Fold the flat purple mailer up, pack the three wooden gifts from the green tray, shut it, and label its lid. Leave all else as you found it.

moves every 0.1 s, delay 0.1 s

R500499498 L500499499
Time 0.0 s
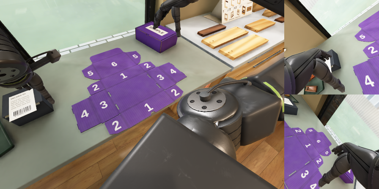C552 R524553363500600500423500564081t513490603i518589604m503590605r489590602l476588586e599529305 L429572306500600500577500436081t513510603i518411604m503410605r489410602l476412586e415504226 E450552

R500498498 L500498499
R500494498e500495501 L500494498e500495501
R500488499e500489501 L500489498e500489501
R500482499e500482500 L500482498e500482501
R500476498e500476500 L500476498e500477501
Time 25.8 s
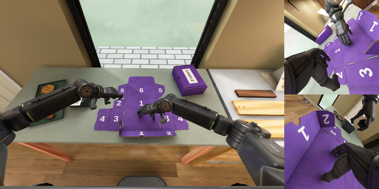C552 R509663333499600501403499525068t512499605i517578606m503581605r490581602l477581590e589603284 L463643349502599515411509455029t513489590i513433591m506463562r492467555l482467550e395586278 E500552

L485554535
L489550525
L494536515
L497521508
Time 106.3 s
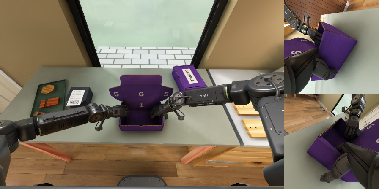C552 R527663331504600501400504501070t512498604i518581605m503580605r490581602l477582589e593569302 L474662338506587550400509497003t509469602i517454604m502453604r490451601l477432592e397590277 E500552

R502508498m503507501e512538478
Re509540476
Rt501500500m503507501e506541475
Re502542474
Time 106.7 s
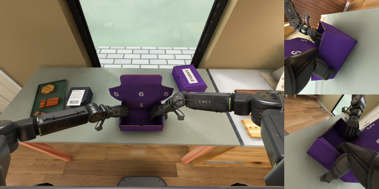C552 R526663331504600501400504501071t512498604i518581605m504581605r490581602l477582589e598580295 L474661338506587550400509497003t509469602i517454604m502453604r490451601l477432592e397590277 E500552

Re498543473
R503505500e495540474 L501509501t506473486i500513494m501507497r500503499
R503498499m501502501e497526482 L501505501t502491497i500504498m500502499r500501500
R503487499 L501502500t500501500i499499500m500499500r500499500l500499500
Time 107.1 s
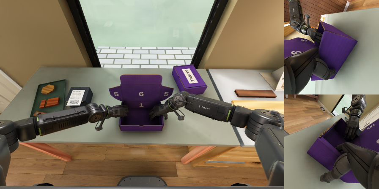C552 R527663331504600501400504501072t513498604i518581605m505584605r490581602l477582589e599592287 L474661338506587550400509497003t509469603i518454604m502453604r490451601l477432592e397590277 E500552

R501470500m501500501 L500501500t500501500i498498500r500498500l500498500
R500455500500500499500m499497500 Lt500501500i499498500m500498500r500497500l500498500
R499446499500501500500m498496499 Lt500501500i500497500m500497500r500497500
R497446499500504500500m498496499 L500499499500500500500t500506500i500493500m500493500r500493500l500494499
